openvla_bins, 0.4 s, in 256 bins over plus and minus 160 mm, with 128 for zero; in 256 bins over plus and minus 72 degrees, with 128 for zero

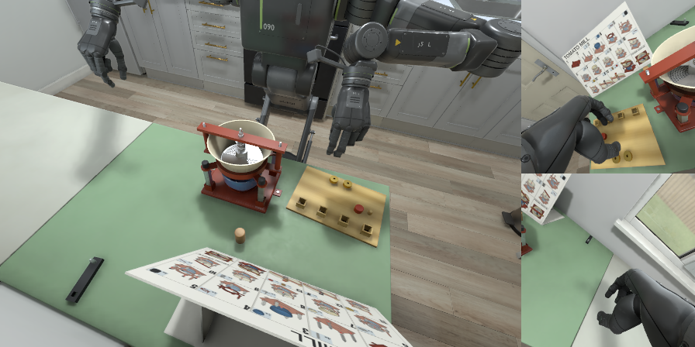R -397 -262 639, -3 65 76, -33 71 -62, 16, tips 15 25 124, 15 69 125, 7 44 74, -10 40 66, -21 39 60. L 181 -73 578, -4 64 76, 17 -75 64, 37, tips 15 -18 124, 23 -71 125, 6 -71 125, -10 -40 66, -22 -40 59. Base. Camera 562, 3 -65 -76

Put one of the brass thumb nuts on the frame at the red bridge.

128 128 128 128 128 128 43 128 128 128 128 128 128 128 128 128 128 128 128 128 128 128 173 168 173 128 124 123 89 128 126 128 128 127 128 128 127 128 128 128 129 129 129 128 128 128 128
